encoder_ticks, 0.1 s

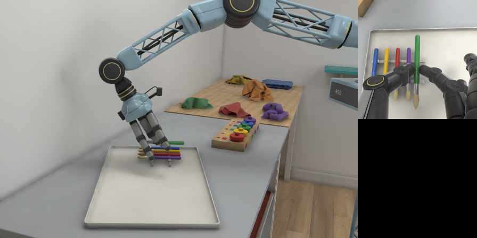R joints 17 71 22 55 -20 92 -76, 782 -99 97, -57 5 -82, 17 98 -6, 5, tips 0 -16 175, 30 98 175, 0 12 178, -30 97 176. Torso joints 553. Base. Camera 962 1182 510, -18 -95 -25, -98 18 4
2242,2858,2301,2674,1825,3098,1183,5,0,-16,175,30,98,175,0,12,178,-30,97,176,553,0,0,2048

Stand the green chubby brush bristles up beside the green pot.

2241,2803,2250,2752,1829,3075,1321,0,0,-9,172,30,96,176,0,2,173,-30,97,176,553,0,0,2048
